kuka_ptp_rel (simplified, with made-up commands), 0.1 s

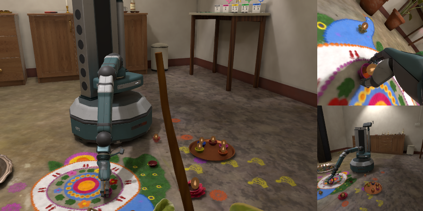R joints 46 85 58 -1 0, 553 -492 28, 0 -1 -100, 70 -72 1, 53, tips 15 13 125, 21 81 126, 4 81 125. Torso joints 25. Base. Camera 1453 -1146 815, -63 71 -32, 75 66 0

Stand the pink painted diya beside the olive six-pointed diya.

GRIP(63.5)
SET_middle({middle_x 0.1, middle_y -1.6, middle_z -0.1})
